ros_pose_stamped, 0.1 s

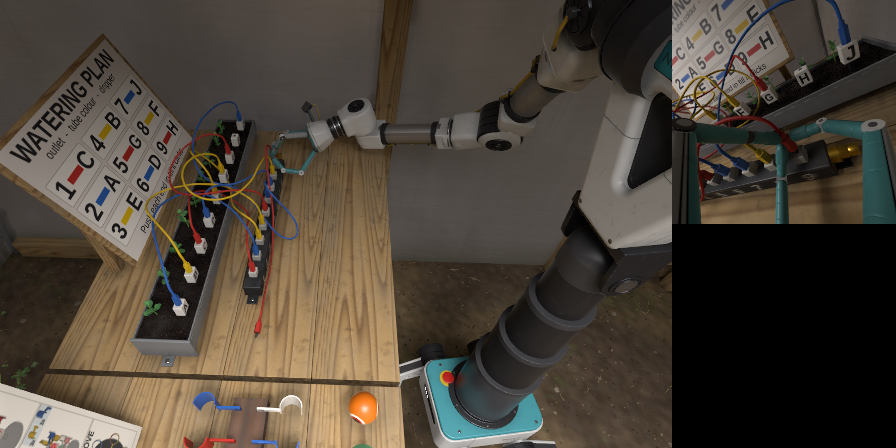R 572 -544 67, 93 11 -36, -27 -47 -84, 9, tips 0 -10 165, 13 7 169, -9 2 167. Base. Camera 473 331 786, -8 -65 -76, -99 11 1
pose: {position: {x: 0.5719, y: -0.5439, z: 0.0665}, orientation: {x: -0.722, y: 0.398, z: -0.461, w: 0.329}}
gripper: {position: 0.0091}
thumb: {thumb_x: 0.0000, thumb_y: -0.0098, thumb_z: 0.1652}
index: {index_x: 0.0126, index_y: 0.0068, index_z: 0.1690}
middle: {middle_x: -0.0086, middle_y: 0.0016, middle_z: 0.1670}
base: {forward: 0.0000, left: 0.0000, turn_left: 0.000}

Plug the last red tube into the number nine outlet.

pose: {position: {x: 0.5688, y: -0.5445, z: 0.0637}, orientation: {x: -0.722, y: 0.398, z: -0.460, w: 0.329}}
gripper: {position: 0.0000}
thumb: {thumb_x: 0.0000, thumb_y: -0.0073, thumb_z: 0.1647}
index: {index_x: 0.0036, index_y: 0.0018, index_z: 0.1640}
middle: {middle_x: -0.0036, middle_y: 0.0016, middle_z: 0.1640}
